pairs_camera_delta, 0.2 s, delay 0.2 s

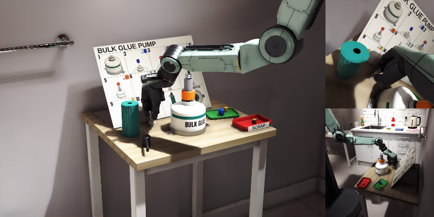R -36 16 1590, -2 92 39, -41 -37 84, 16, tips 20 38 148, 31 72 150, 8 73 150, -13 51 69. Camera 607, -1 -94 -34

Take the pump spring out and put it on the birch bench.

position x=+6 y=-56 z=-22 rotation rx=+0.1 ry=+1.6 rz=+0.7 grip=+14 thumb thumb_x=+0 thumb_y=-8 thumb_z=+0 index index_x=-1 index_y=+8 index_z=+0 middle middle_x=+0 middle_y=+8 middle_z=+0 ring ring_x=+0 ring_y=-2 ring_z=+9
